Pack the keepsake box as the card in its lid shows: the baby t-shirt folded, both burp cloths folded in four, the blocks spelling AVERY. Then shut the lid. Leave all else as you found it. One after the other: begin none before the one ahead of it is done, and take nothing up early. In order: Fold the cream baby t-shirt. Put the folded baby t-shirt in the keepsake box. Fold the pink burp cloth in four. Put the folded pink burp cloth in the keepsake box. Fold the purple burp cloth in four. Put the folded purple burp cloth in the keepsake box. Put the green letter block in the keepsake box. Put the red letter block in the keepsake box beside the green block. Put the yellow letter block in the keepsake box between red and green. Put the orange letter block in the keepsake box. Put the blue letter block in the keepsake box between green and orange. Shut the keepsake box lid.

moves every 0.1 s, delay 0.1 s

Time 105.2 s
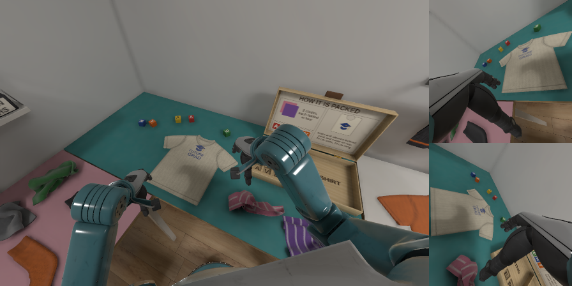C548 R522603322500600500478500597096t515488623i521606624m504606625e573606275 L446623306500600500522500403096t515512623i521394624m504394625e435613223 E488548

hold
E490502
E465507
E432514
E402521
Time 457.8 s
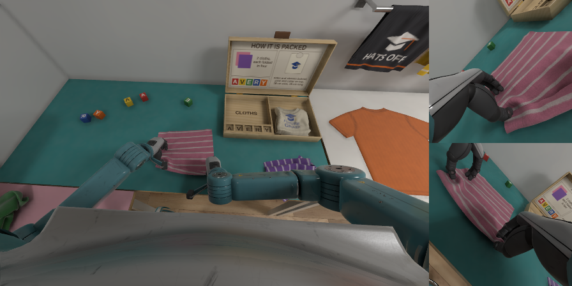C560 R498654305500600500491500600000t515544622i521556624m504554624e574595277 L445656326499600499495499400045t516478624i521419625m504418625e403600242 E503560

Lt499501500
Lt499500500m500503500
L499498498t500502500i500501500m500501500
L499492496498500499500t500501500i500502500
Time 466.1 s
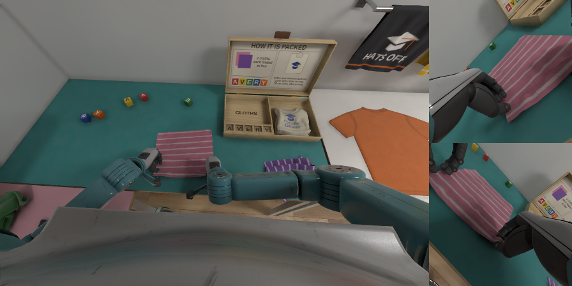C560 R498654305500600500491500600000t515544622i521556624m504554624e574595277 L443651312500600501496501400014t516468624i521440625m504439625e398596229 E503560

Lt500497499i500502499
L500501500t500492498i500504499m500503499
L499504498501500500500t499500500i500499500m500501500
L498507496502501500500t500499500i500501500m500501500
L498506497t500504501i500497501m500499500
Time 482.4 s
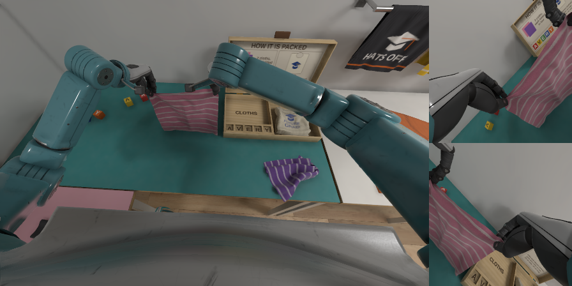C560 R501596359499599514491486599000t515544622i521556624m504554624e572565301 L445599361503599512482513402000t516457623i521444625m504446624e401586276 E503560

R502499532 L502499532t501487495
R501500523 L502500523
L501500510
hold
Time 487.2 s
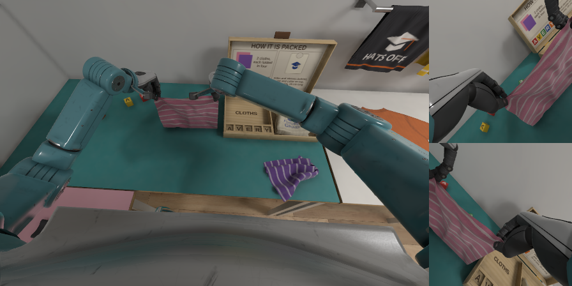C560 R501607360499599511490489599000t515544622i521556624m504554624e571569299 L445609363503599511482511402000t516457623i521444625m504446624e404588277 E503560

R499514485498500500500 L499513486498500501500
R499514485498500500500 L500513486498500500500
R499513485498500500500 L499514485498500500500
R499513484498500500500 L499513485498500500500
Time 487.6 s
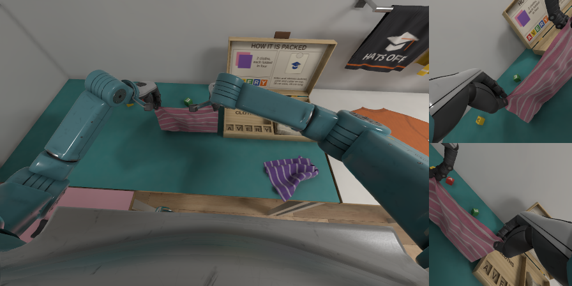C560 R501613353499600508490491599000t515544622i521556624m504554624e572572298 L445615357502600509482509402000t516457623i521444625m504446624e402590271 E503560

R499514484498500499500 L499513484498500500500
R499514484498500499500 L499513484
R499513483 L499513483499500501500
R499513483499500500500 L499513483498500501500
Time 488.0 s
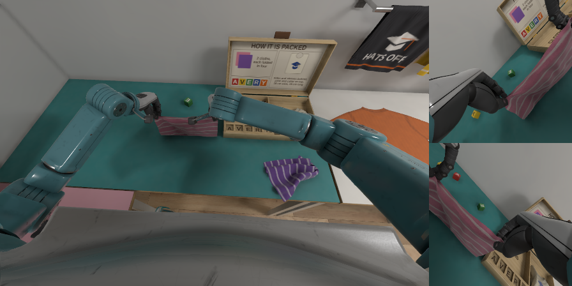C560 R501619346500600506490494599000t515544622i521556624m504554624e573576295 L444621350502600506482507402000t516457623i521444625m504446624e400592265 E503560

R499514483498500500500 L499513483
R499513483 L499513483499500500500
R499513483499500500500e503507495 L499513483499500500500
R499513482499500500500e503506495 L499512482498500500500
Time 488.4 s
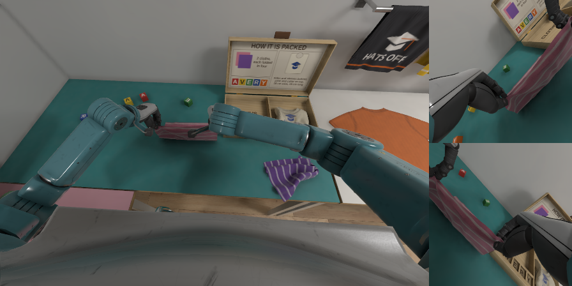C560 R500625339500600504490496599000t515544622i521556624m504554624e574580292 L444626342501600504482505402000t516457623i521444625m504446624e398593259 E503560

R499514481498500500500 L499512482
R499513481498500500500 L499512481498500500500
R499513480497500500500 L499512480497500501500
R499512482 L499511482e494498488
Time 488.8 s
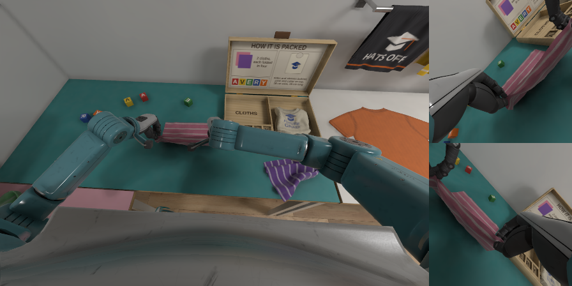C560 R500630330500600502490498600000t515544622i521556624m504554624e575583289 L444631334501600502482502402000t516457623i521444625m504446624e396594252 E503560

R500507488 L500507489
R500502496499500499500 L500502496499500500500
R500500500
hold
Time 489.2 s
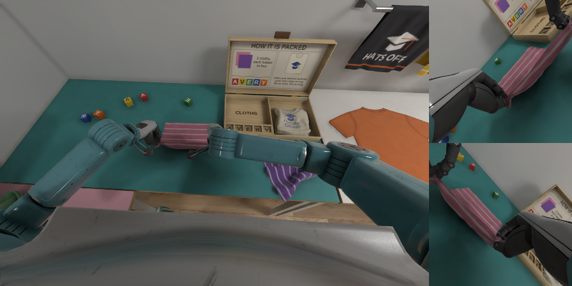C560 R500633326500600500490500600000t515544622i521556624m504554624e575585287 L444634330500600500482500402000t516457623i521444625m504446624e394593249 E503560

hold
R500500500
R500499503 L500499503
R500496511 L500496510
R500494519501500501500 L500494516
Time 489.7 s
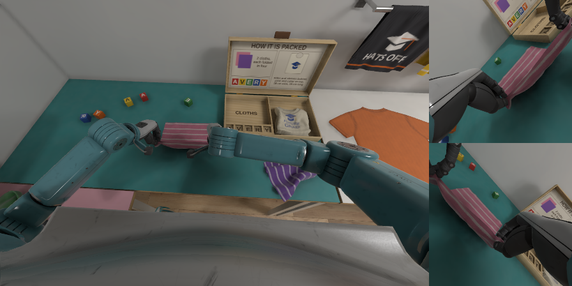C560 R500633327500600499490501600000t515544622i521556624m504554624e574585288 L444633331500600500482500402000t516457623i521444625m504446624e395593249 E503560

R500494521 L500494519
R500496521 L501496519
R500498521e496491508 L501498519
R500500522 L501500520
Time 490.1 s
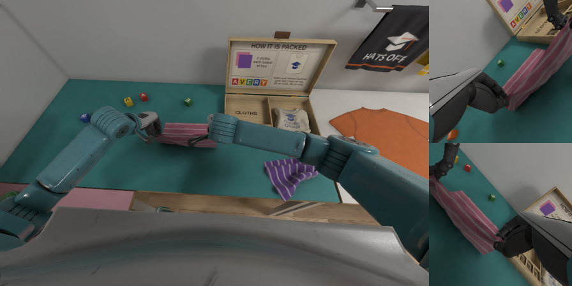C560 R500631336500600500490500600000t515544622i521556624m504554624e573583290 L444631339500600500482500402000t516457623i521444625m504446624e397594256 E503560

R501502523 L501502521
R501503523 L501503521
R501504522 L500504521
R501506521 L501506520
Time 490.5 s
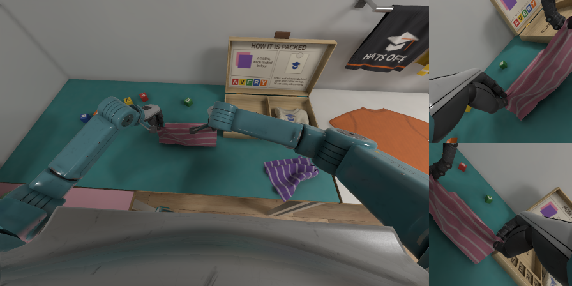C560 R500632346500600500490500600000t515544622i521556624m504554624e571580293 L444632348500600500482500402000t516457623i521444625m504446624e400594262 E503560

R501508522500501500500 L501507520
R501510521499500500500 L501509520499500500500
R501511521498500500500 L500510520
R501512521 L501511519499500500500
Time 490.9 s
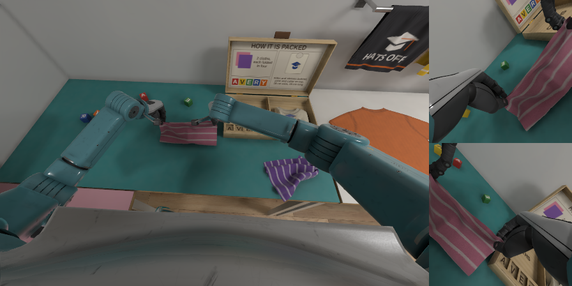C560 R500635355500600499491501600000t515544622i521556624m504554624e567579294 L444636357500600498482498402000t516457623i521444625m504446624e405594269 E503560

R500513520499500500500 L501512519
R500514519499500500500 L501513519499500500500
R500516518498500500500e481493505 L500515518498500501500
R500517517498500500500e479490506 L501516516498500501500
